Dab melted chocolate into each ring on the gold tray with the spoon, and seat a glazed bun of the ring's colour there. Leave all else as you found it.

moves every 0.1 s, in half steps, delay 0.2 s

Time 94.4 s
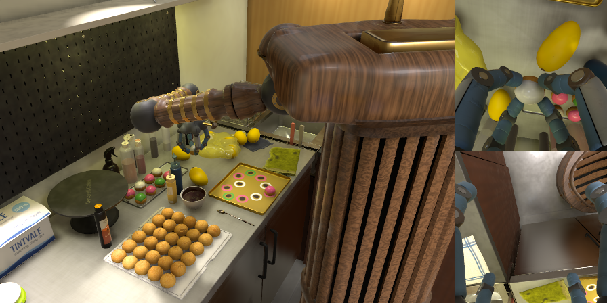C530 R674698600500600500400500491195t500390679i609500679m500609679r391500679e757637537 L466717630501600507542506410039t500528679i531500678m500469679r472500678e436628527

L619516465500472500500e521538518
L619522465498476498500e528546524
L617524465498478498500e533550529
L615526466500476500500e536550532
L617530466500478500500e544554535
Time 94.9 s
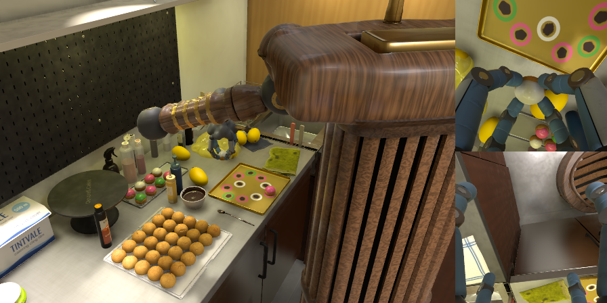C530 R674698600500600500400500491195t500390679i609500679m500609679r391500679e757637537 L500721621500600507563505423039t500528679i531500678m500470679r472500678e442639531

L617530465498478498500e550556537
L615530464498478498500e554560535
L606538468500480500500e557560532
L578560475502484500500i493501498r504500499e551556519
L550574484500490498500e540546504
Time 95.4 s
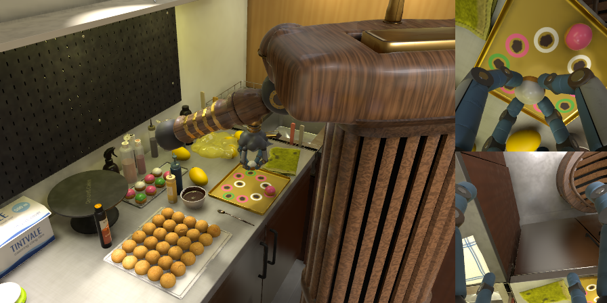C530 R674698600500600500400500491195t500390679i609500679m500609679r391500679e757637537 L532730612499600506579505438038t500528679i531500678m500470679r472500678e455655541

L522568490
L503550495502500500500
L496532497502500500500
L496520497
hold
